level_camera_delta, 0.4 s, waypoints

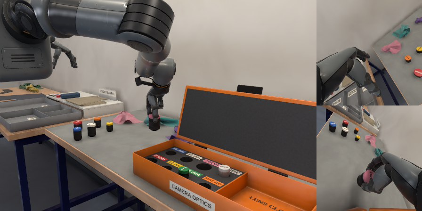R -19 250 949, 1 100 1, -22 0 98, 38, tips 17 16 123, 26 69 124, 6 70 124, -14 43 56. L -503 79 1366, 0 100 1, -74 1 -68, 96, tips 17 13 122, 29 -106 123, 6 -107 125, -18 -107 121. Camera 397, 0 21 98, 100 0 0

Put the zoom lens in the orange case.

R561501369500501500485t502518497i499491498m500491498r500499500 L500500500
